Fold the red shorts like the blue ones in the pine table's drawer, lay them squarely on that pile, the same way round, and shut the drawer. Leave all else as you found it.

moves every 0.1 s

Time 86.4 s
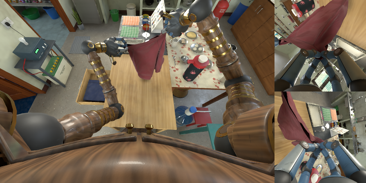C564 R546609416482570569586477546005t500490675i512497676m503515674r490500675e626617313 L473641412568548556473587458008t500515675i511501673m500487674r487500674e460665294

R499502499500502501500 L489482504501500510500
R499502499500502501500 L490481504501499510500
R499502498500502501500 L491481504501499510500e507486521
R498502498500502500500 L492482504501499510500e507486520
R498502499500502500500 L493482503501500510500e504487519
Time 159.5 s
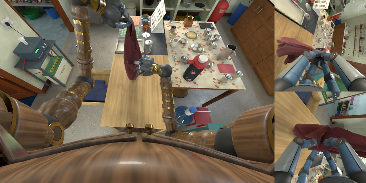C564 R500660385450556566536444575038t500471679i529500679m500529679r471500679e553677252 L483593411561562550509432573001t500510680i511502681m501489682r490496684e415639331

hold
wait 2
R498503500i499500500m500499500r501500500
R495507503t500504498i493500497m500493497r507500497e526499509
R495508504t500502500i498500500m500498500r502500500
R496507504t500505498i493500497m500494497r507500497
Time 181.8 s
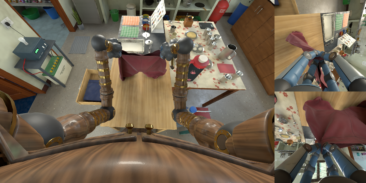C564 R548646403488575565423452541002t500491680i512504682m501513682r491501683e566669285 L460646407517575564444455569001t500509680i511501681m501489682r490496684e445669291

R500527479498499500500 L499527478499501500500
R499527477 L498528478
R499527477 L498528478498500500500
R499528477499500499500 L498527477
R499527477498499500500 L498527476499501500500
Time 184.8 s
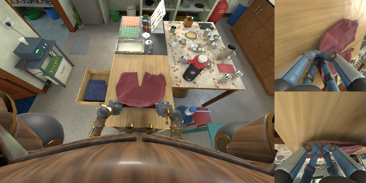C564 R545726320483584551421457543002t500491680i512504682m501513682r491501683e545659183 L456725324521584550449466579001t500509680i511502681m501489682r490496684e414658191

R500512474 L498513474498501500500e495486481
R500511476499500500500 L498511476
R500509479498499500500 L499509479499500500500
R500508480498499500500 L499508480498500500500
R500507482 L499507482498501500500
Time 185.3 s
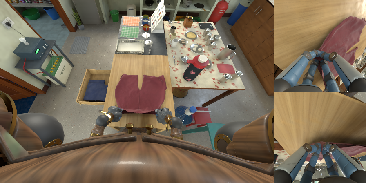C564 R544731308482585549420458544002t500491680i511504682m501513682r491501683e545652173 L456730312522585547449469580001t500509680i511502681m501489682r490496684e411651182

R500506483499499500500e498490489 L499507483
R500505485499499500500 L499506484499501500500
R500505486 L499505486e499492491
R500504487498500500500 L499504487498500500500e500493492
R500503488 L499504488e499493494
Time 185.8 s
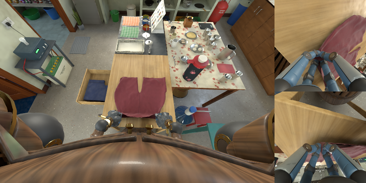C564 R544734300482586548420459544002t500491680i511504682m501513682r491501683e544646167 L455733304523586546450470581001t500509680i511502681m501489682r490496684e410646176

R500503490499499500500 L499503489499501500500e498493494
R501503491 L499503490
R501501494 L500501495
hold
L500500501
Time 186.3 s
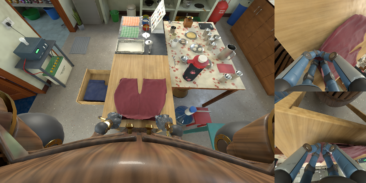C564 R544735296481586547420459544002t500491680i511504682m501513682r491501683e545644165 L455734300523586545450471582001t500509680i511502681m501489682r490496684e409643174

hold
hold
Rt500523485i464496475m499464474r537499475 Lt500476485i468498477m499536475r540504475
Rt500513490i475496483m499475482r525499483 Lt500486489i478498484m499525482r527504483
Rt500495496i498496493m499500494r501499493 Lt500504496i500498494m499497496r501503495
Rt500483499i518496500m499513497r482499499 Lt500516498i516498499m499482499r488503496
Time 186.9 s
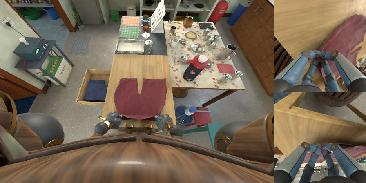C564 R544735296481586547420459544007t500488678i513503679m502514679r490499680e545644165 L455734300523586545450471582006t500512678i512502677m499486680r488497683e409643174

Rt500482500i518496499m498516498r480500497 Lt500518500i518498500m500480500r480503498
Rt500485502i518497500m498516500r480501499 Lt500517501i517499502m501484498r479502496
Rt500495500i511497498m498512500r492501499 Lt500506501i507500501r487501498
Ri507498499m499508500r498500500 L501500501499500500500t500500501i501500500m500499498r497500499
Rt500501500 Lt500498500i499500500m500502500r502500501
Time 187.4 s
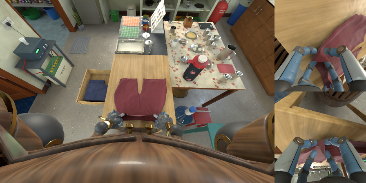C564 R544734296481586547420459544041t500472678i532500678m500533678r471500679e545644165 L455734300523587544450471582039t500529679i529500679m500470678r470500678e409643174

R500499498i502499500m499502500 L500500498m500503501
R500498495i500499500m499499500r501500500 L500499495
R501497493i498499501m499498501 L499497493
R502497493i497499501m500497501 L499496493
R502496493i496500501m500496501 L499495493
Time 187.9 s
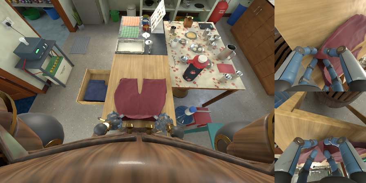C564 R544733293481586547420459544040t500472679i532499679m499532679r472500679e545641163 L454733297523587544450471582036t500528679i528500679m500472679r472500679e408641172

R502494493t500496500i500501500m501500500r496500500 L498494493t500503500i503500500m500497500r497500500
R502493492 L497493492t500504500m500496500r496500500
R503492491 L497492492i503500500
R504490490 L497490491
R504488490 L496488491e499487490
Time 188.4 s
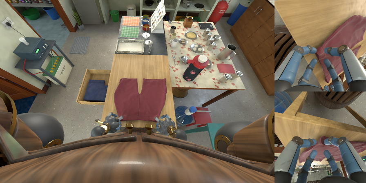C564 R545729288481586547420459544044t500468679i532500679m500532679r468500679e546636158 L453729292523587544450471582044t500532679i531500679m500468679r469500679e406635168

R504488492499500500500 L495488493
R504490496497500499500 L495489495498500501500
R504491501493500497500 L494491499494500503500
R504492504490500496500 L493492502490500505500
R506493505488500495500e489523521 L493493505488500506500
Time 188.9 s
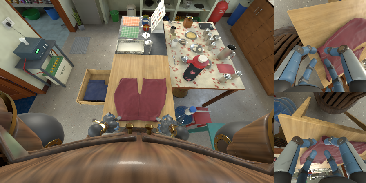C564 R548723286485592537418468548044t500468679i532500679m500532679r468500679e545637159 L449723290518592536452477584044t500532679i531500679m500468679r468500679e406635168

R508493506487500495500e492527525 L494493506487500507500
R509493507487500495500e498529529 L493494507487500507500
R510494508487500495500 L493494509487500507500
R511495510487500495500 L492495511487500506500
R511496512487500495500 L491495513487500506500
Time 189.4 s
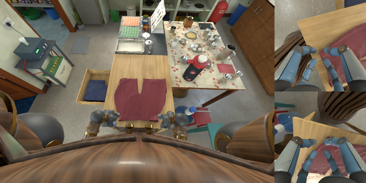C564 R553720289494599515416487553044t500468679i532500679m500532679r468500679e544652174 L444720293507599514453491588044t500532679i532500679m500468679r468500679e409651182

R512497513486500494500 L491497515487500507500e513535545
R512498514487500495500 L491498516488500507500
R507499510492500497500 L495498511492500504500
hold
R500499499 L500500500
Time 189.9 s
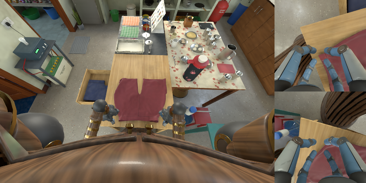C564 R557719292500600500416500554044t500468679i532500679m500532679r468500679e547663189 L441719297500600500454500589044t500532679i532500679m500468679r468500679e414663197

hold
hold
hold
R501501502 L500500502
R500501503 L500500502
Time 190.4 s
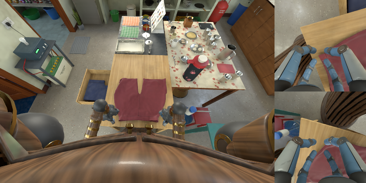C564 R557719293500600501416500554044t500468679i532500679m500532679r468500679e547663190 L441719298500600500454500589044t500532679i532500679m500468679r468500679e414663198

R500500501
hold
hold
hold
L501500501
B500500501
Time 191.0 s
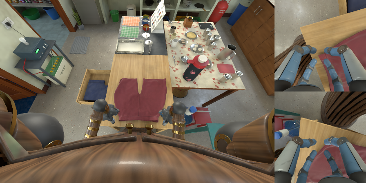C564 R557719293500600501416500554044t500468679i532500679m500532679r468500679e547664190 L441719298500600500454500589044t500532679i532500679m500468679r468500679e414663199

L502500502500501500500 B500500503
L503500502 B499500505
L504500503500501500500 B499500506
L504500504500502500500 B498501507
L505500505500502500500 B498501508
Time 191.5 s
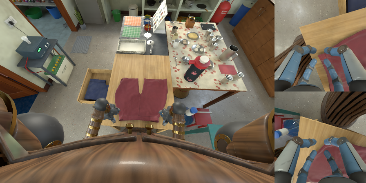C564 R557719293500600500416500554044t500468679i532500679m500532679r468500679e547664190 L443719300500600500456500590044t500532679i532500679m500468679r468500679e414665201

L506500506500502500500 B498501510
L507499506500502500500 B498501511
L508499507500503500500 B497501513
L509500508500503500500 B497501514
L510500508500503500500 B496501515
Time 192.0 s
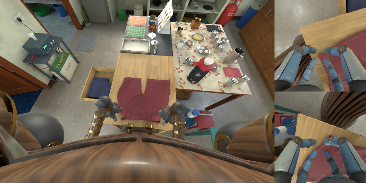C564 R557719293500600500416500554044t500468679i532500679m500532679r468500679e547664190 L447719303500600500460500592044t500532679i532500679m500468679r468500679e415667206

L510499509500503500500 B496501516
L511499509500503500500 B496501517
L512500509500504500500 B496501518
L513500510500504500500 B496501519
L513500511501504500500 B496502521
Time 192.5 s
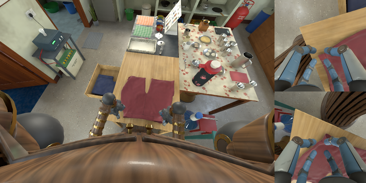C564 R557719293500600500416500554044t500468679i532500679m500532679r468500679e547664190 L453719309500600500466500594044t500532679i532500679m500468679r468500679e417670214

L514500511501504500500 B495502521
L514499511500504499500 B495501522
L515499510500505499500 B495501522
L516500510500505500500 B495502523
L517500510500505500500 B494502523
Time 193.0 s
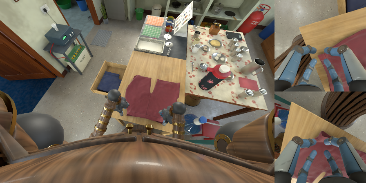C564 R557719293500600500416500554044t500468679i532500679m500532679r468500679e547664190 L461719315500600500474500597044t500532679i532500679m500468679r468500679e420674223

L517499510500505500500 B494501524
L517499510500504500500 B495501524
L517499510500504500500 B495502524
L517500510500505500500 B495502524
L517500509501505500500 B494502525
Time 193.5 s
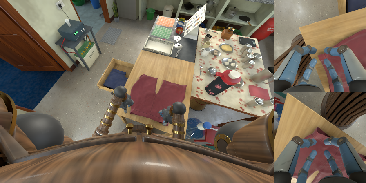C564 R557719293500600500416500554044t500468679i532500679m500532679r468500679e547664190 L469719320499600500482500598044t500532679i532500679m500468679r468500679e424676231

L518500508501505500500 B494502525
L518499508500505499500 B495502524
L518499508500505499500 B495501524
L518500508500505500500 B495501524
L518499507500504500500 B495502523
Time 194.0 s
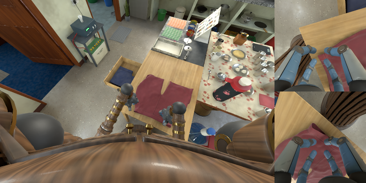C564 R557719293501600500416500554044t500468679i532500679m500532679r468500679e547664190 L480719325500600500493500600044t500532679i532500679m500468679r468500679e429677240

L517499506500504500500 B495502522
L516499506500504500500 B495501522
L516499505501504499500 B495501521
L516499505501504499500 B495502520
L515500504500504500500 B495502520
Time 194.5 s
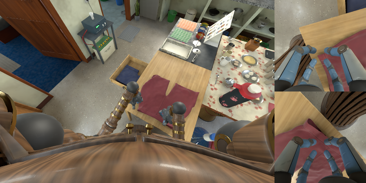C564 R557719293500600500416500554044t500468679i532500679m500532679r468500679e546664190 L489719329500600500500500600044t500532679i532500679m500468679r468500679e433678246

L514500504500504500500 B496501519
L514499503500504500500 B496501518
L514499503500503500500 B496501517
L512500503500503500500 B497501515
L510499502500503499500 B497501514
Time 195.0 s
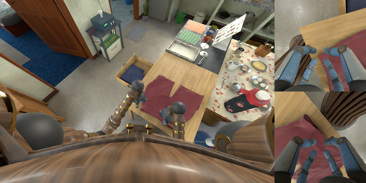C564 R557719293500600500416500554044t500468679i532500679m500532679r468500679e547664190 L497719331499600500507500600044t500532679i532500679m500468679r468500679e437678252

L510499502500503499500 B497501513
L509500501 B497501512
L508499501501502500500 B498501510
L507499501501502500500 B498501509
L506499500500502500500 B498500508
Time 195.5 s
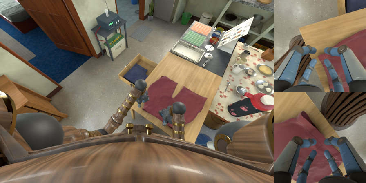C564 R557719293500600500416500554044t500468679i532500679m500532679r468500679e547664190 L502719332500600500512500599044t500532679i532500679m500468679r468500679e439678254

L504500500 B498500507
L503500500 B499500505
L502499499 B500500503
L501499499
hold
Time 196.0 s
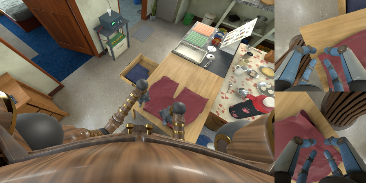C564 R557719293500600500416500554044t500468679i532500679m500532679r468500679e547664190 L504719332500600500513500599044t500532679i532500679m500468679r468500679e440678256

hold
hold
R505499514500506500500 L501500498500499500500
R510498529500511500500 L502501497
R512498536500513500500 L502501497500498500500
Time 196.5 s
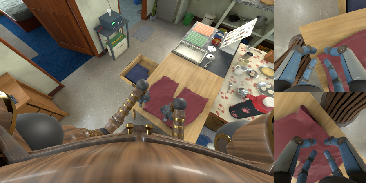C564 R559719299500600500421500561044t500468679i532500679m500532679r468500679e546667198 L505719332500600500512500599044t500532679i532500679m500468679r468500679e441678256

R511499536500513500500 L502501497
R510499534500513500500 L502501497500498500500
R510498533500513500500 L502501496500498500500
R509498532500513500500 L502501496500498500500
R508499533501513500500 L502501496500498500500
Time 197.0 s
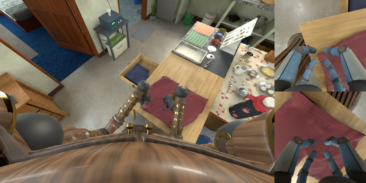C564 R566719320500600500440500580044t500468679i532500679m500532679r468500679e548675219 L506720330499600500507500600044t500532679i532500679m500468679r468500679e440678255

R508499532501513500500 L502501496
R508499532501513500500 L502501497500498500500
R507499531501513500500 L502501497
R507498530500513500500 L502501496500498499500
R506498529500513500500 L502501496
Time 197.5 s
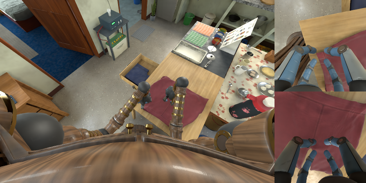C564 R570719337500600499462500593044t500468679i532500679m500532679r468500679e552678237 L507721328500600500504500600044t500532679i532500679m500468679r468500679e440678254

R506499529501512500500 L502501496501498500500
R506500528501511500500 L502501497500498500500
R505499528501510500500 L502501497500498500500
R504499528501509500500 L502500497500498500500
R503499528500509500500 L502501496500498500500
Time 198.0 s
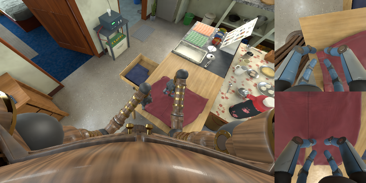C564 R573719353500600500482500598044t500468679i532500679m500532679r468500679e557678253 L509722327500600500500500600044t500532679i532500679m500468679r468500679e440678254

R501499528500509500500 L501501497500498500500
R500500529501509500500 L501501497500498500500
R500500529501509500500 L502500496
R500500528501509499500 L502501496500498500500
R499500527501509499500 L502501497
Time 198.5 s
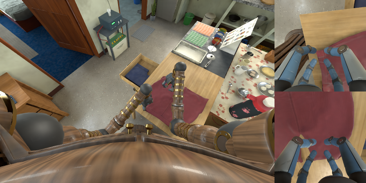C564 R574719368500600500498500600044t500468679i532500679m500532679r468500679e561675268 L510723326500600500497500600044t500532679i532500679m500468679r468500679e440678253

R497501527501509500500 L502501497500498499500
R496501528501509500500 L502500497500498499500
R496500528501509500500 L502501496500498500500
R495500527501509500500 L502501496
R495501527501509500500 L502501497501498500500
